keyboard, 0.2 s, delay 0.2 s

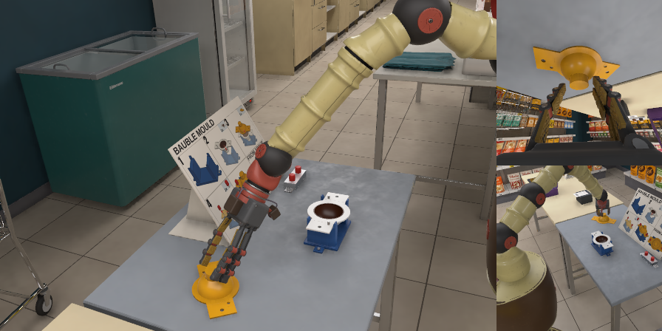R -119 681 868, -53 78 -34, 54 0 -84, 58. Camera 746, -3 45 89, 100 6 0

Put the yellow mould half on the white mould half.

> x30
